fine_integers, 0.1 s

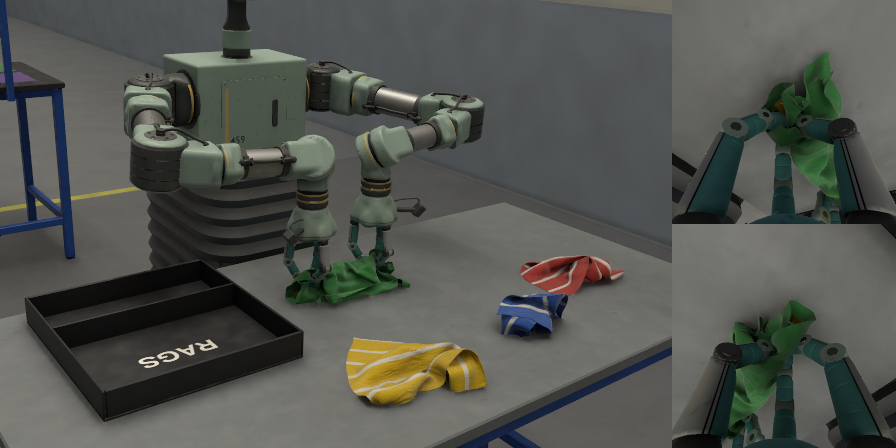R 444 -76 38, 0 1 -100, -100 0 0, 0, tips 0 -12 145, 8 2 143, -2 2 144. L 439 77 37, 0 0 -100, 100 0 0, 2, tips 0 13 144, 9 0 142, -3 -3 142. Base. Camera 1580 -873 655, -75 56 -34, 59 81 4
44381,-7580,3774,-22206,22164,48,0,0,-1240,14479,825,228,14313,-179,243,14427,43891,7738,3672,-22180,-22222,49,191,0,1349,14429,867,35,14182,-322,-340,14224,0,0,0

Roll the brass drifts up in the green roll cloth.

44402,-7580,4136,-22201,22158,46,1937,0,803,13228,-1575,-874,12463,2420,-1358,12078,43919,7744,3996,-22171,-22214,61,850,0,-384,13484,-1282,735,12832,1627,956,12675,-9,-1,0
